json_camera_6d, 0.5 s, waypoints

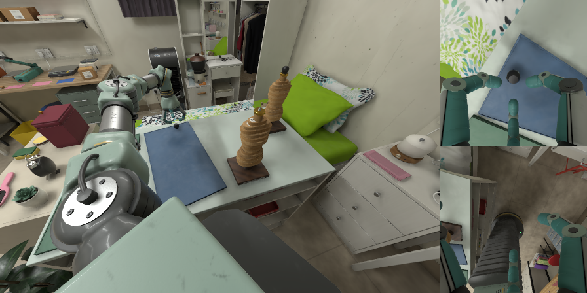R 564 36 236, 0 70 71, 4 71 -70, 131, tips 0 -112 126, 47 27 146, -47 27 146. L -255 -146 825, 1 71 71, 100 4 -5, 45, tips 0 31 133, 26 -15 133, -26 -15 133. Base. Head 43 45. Camera 543, 0 -70 -71
{"right": {"position": [0.564, 0.036, 0.236], "rotation": [0.999, -0.027, 0.028, 0.039, 0.710, -0.703], "gripper": 0.131, "thumb": [0.000, -0.112, 0.126], "index": [0.047, 0.027, 0.146], "middle": [-0.047, 0.027, 0.146]}, "left": {"position": [-0.255, -0.146, 0.825], "rotation": [0.067, -0.706, 0.705, 0.998, 0.040, -0.055], "gripper": 0.045, "thumb": [0.000, 0.031, 0.133], "index": [0.026, -0.015, 0.133], "middle": [-0.026, -0.015, 0.133]}, "base": [0.000, 0.000, 0.000], "head": [0.751, 0.785]}

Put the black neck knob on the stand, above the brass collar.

{"right": {"position": [0.564, 0.036, 0.236], "rotation": [0.999, -0.026, 0.028, 0.038, 0.710, -0.703], "gripper": 0.131, "thumb": [0.000, -0.111, 0.126], "index": [0.047, 0.027, 0.146], "middle": [-0.047, 0.027, 0.146]}, "left": {"position": [-0.254, -0.114, 0.858], "rotation": [0.058, -0.712, 0.700, 0.998, 0.040, -0.042], "gripper": 0.044, "thumb": [0.000, 0.031, 0.133], "index": [0.027, -0.015, 0.133], "middle": [-0.026, -0.015, 0.133]}, "base": [0.000, 0.000, -0.001], "head": [0.750, 0.785]}
